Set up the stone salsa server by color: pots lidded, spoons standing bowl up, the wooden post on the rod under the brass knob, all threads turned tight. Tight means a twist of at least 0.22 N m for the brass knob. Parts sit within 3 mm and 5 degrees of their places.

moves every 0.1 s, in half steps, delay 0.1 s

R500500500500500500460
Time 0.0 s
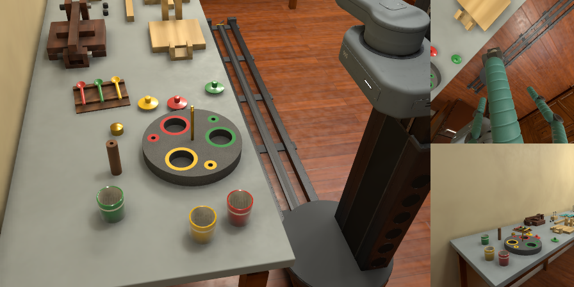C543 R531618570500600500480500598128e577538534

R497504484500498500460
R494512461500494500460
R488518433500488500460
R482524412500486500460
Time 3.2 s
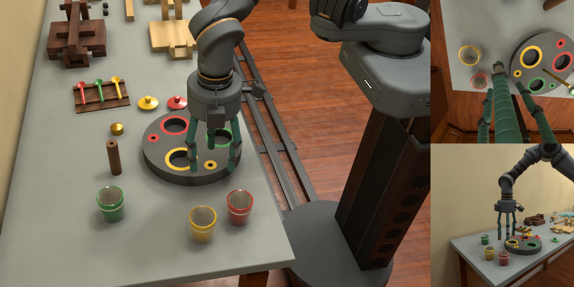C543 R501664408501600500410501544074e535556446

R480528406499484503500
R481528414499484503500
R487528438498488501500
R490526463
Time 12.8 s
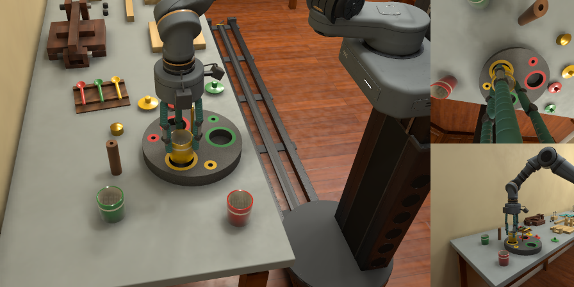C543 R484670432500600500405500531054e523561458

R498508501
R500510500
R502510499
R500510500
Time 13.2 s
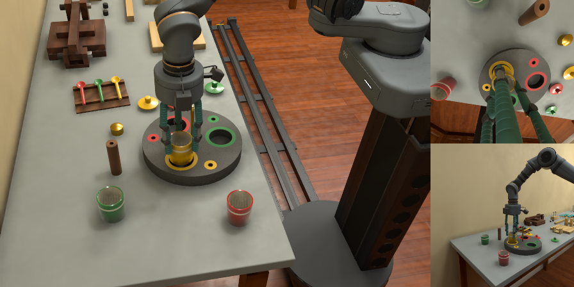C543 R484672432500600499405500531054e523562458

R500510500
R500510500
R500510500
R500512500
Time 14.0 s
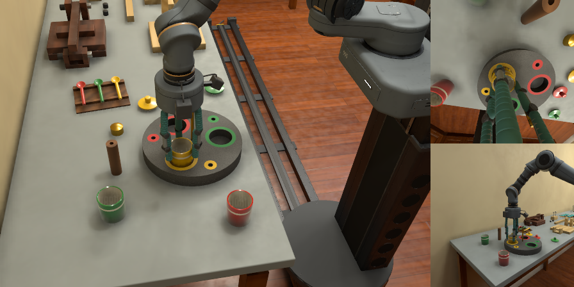C543 R484677432500600499405500531054e521565457

R500508500
hold
hold
hold
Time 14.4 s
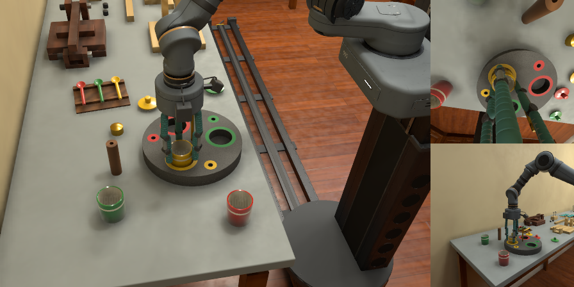C543 R484678432500600499405500531054e521565457

R500500500500500500526
hold
hold
hold
hold
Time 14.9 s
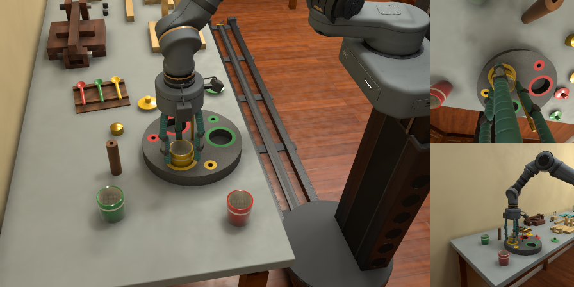C543 R484678432500600499405500531068e521565457

hold
R500486500
R499462498
R486446482500494504500
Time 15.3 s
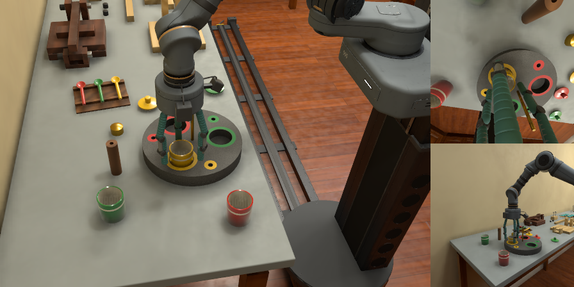C543 R484677432500600499405500531080e521565457

R463444457501484513500
R443458436502476519500
R432482421504474523500
R426498417505474522500
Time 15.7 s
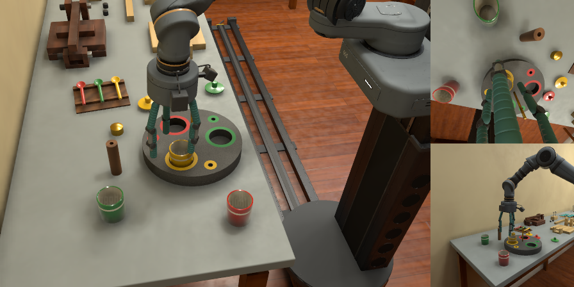C543 R477666423492600499403492521080e524562454

R424504414504474523500
R428508418503476521500
R434512427502476519500
R446514443501482517500
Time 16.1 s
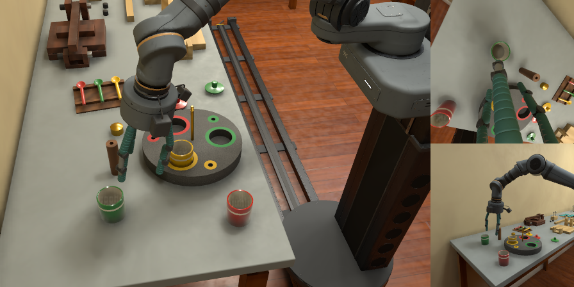C543 R461666406478597499403478502080e521573440

R465518465499490512500
R479514483
hold
hold
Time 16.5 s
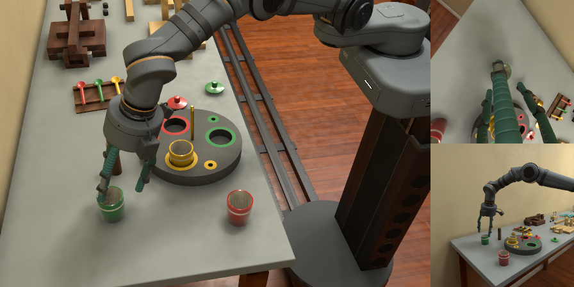C543 R453670397471596497405470493080e519581434

hold
R498512496502500504500
R494522496
R491532495501500502500
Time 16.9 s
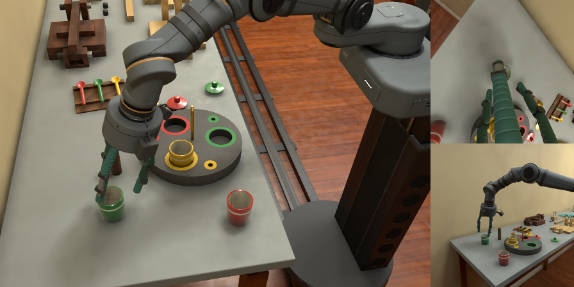C543 R452671397469595497405469493080e519582434

R487534499501500502500
R489530500
R494522501
R497510499
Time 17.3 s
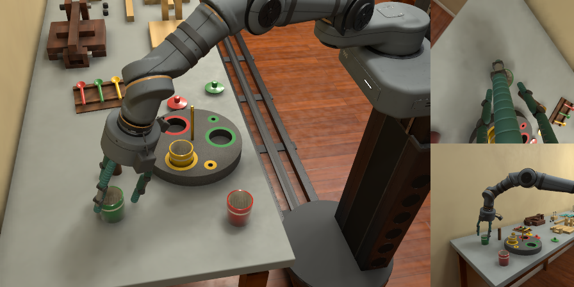C543 R450677396468595498405468493080e517587432

hold
hold
R500500500500500500460
R500500500500500500460
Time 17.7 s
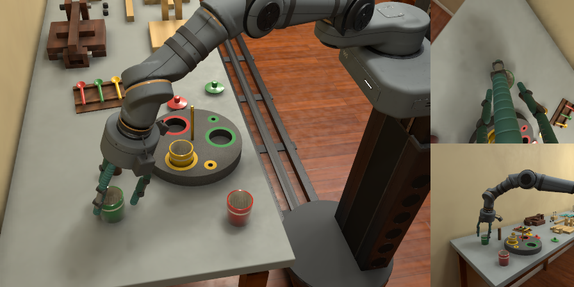C543 R450679396468595498405468493080e517588432

R500500500500500500460
R500500500500500500460
R500500500500500500460
R500500500500500500460
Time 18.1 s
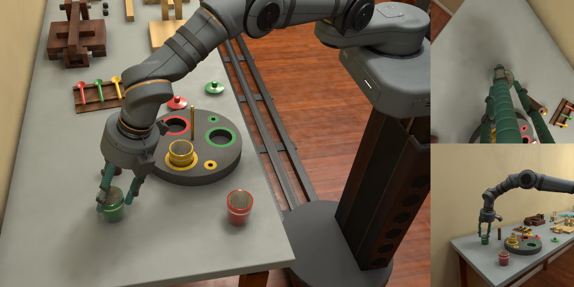C543 R450679396468595498405468493057e517588432

R500500500500500500490
R500500500500500500490
R500500500500500500490
hold
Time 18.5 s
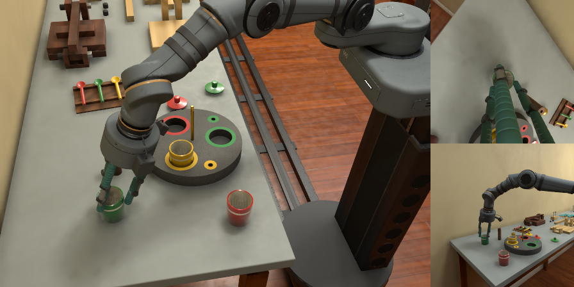C543 R450679396468595498405468493056e517588432

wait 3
R508480503500502500500
R517458510500506500500
R538440520500514500500
R559434533500522500500
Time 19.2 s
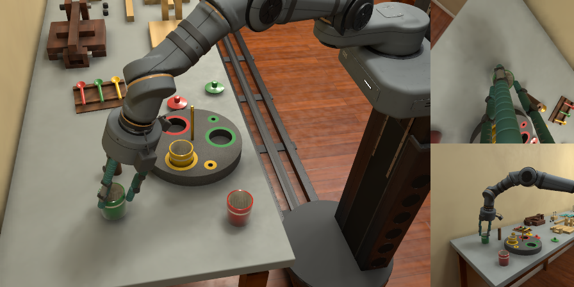C543 R452675397468595499405468495056e518584433

R569438541500526500500
R575448550501526497500e545428537
R575454554501526497500e544438539
R576458556501526497500
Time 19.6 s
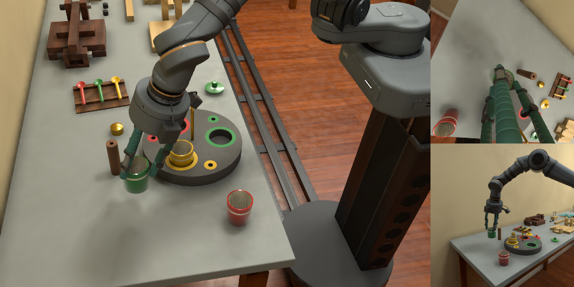C543 R466662405468595503406467512056e528566440

R577464560501526497500
R576472562501526497500
R574482568501528497500
R572494573503530497500
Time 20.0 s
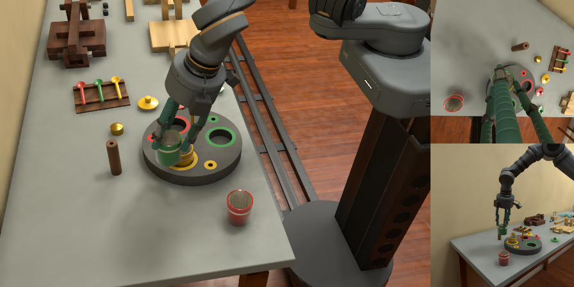C543 R484653420469595510411468531056e540551452

R567510577503530497500
R564524579502528499500
R558532579502526499500
R555538578501526497500
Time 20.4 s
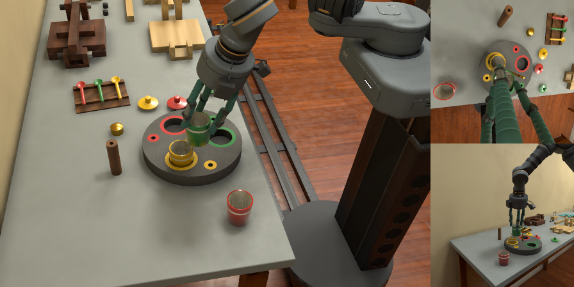C543 R496655434472595516418468547056e545547458

R545540565499522498500
R537538553499520498500
R524532535501512497500
R513526518
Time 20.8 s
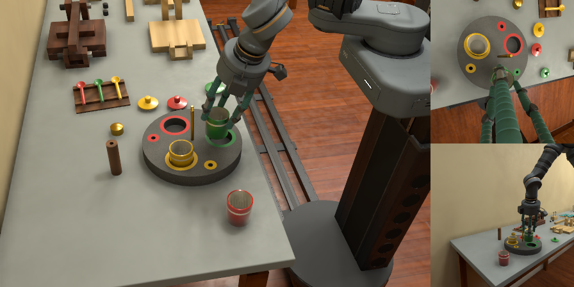C543 R506663449475595520427468561056e547547463

R503514507
hold
hold
hold
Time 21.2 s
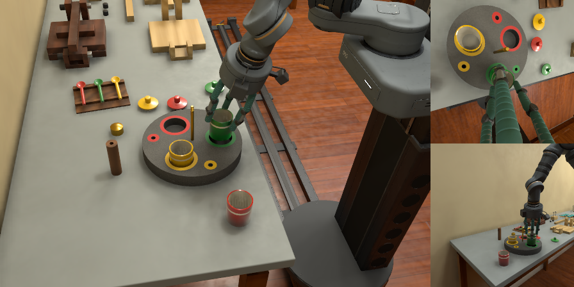C543 R508667451476595521428468562056e546548462

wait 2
R500504500
R501508502499500498500
R501510502
R500510500
